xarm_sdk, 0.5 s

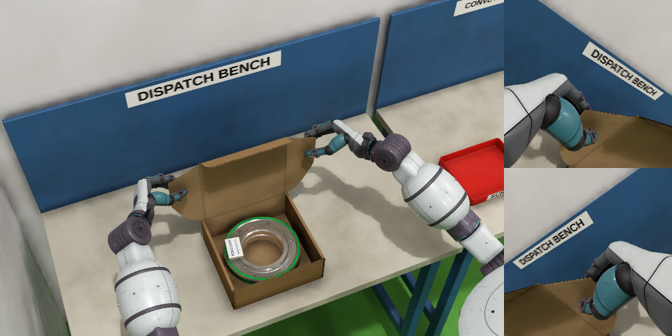R 894 -104 1158, 32 85 -42, 93 -36 0, 22, tips 21 36 153, 30 79 154, 6 78 154. L 928 299 1157, 17 -89 -43, -98 -20 1, 19, tips 22 -37 153, 30 -76 155, 6 -77 155. Base. Camera -230 619 2610, 59 -28 -76, -45 -89 -2
right.set_servo_cartesian([894.3, -104.2, 1158.1, 180.0, -64.9, 69.1])
right.set_gripper_position(159)
right.move_thumb(21.2, 35.9, 153.0)
right.move_index(30.0, 79.0, 154.5)
right.move_middle(5.6, 78.1, 154.4)
left.set_servo_cartesian([928.5, 299.1, 1157.2, 178.7, -64.6, -77.5])
left.set_gripper_position(138)
left.move_thumb(21.6, -36.9, 153.3)
left.move_index(29.9, -75.8, 155.1)
left.move_middle(5.8, -77.5, 154.6)
base.move(0.0, 0.0, 0.0)

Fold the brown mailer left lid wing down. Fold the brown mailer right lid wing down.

right.set_servo_cartesian([891.5, -103.3, 1156.7, 180.1, -64.8, 68.5])
right.set_gripper_position(52)
right.move_thumb(21.4, 43.1, 153.0)
right.move_index(30.0, 70.4, 154.5)
right.move_middle(5.7, 68.6, 154.5)
left.set_servo_cartesian([925.4, 298.9, 1157.2, 178.7, -64.6, -77.0])
left.set_gripper_position(10)
left.move_thumb(21.8, -45.5, 153.3)
left.move_index(29.9, -63.7, 154.3)
left.move_middle(5.8, -67.9, 154.7)
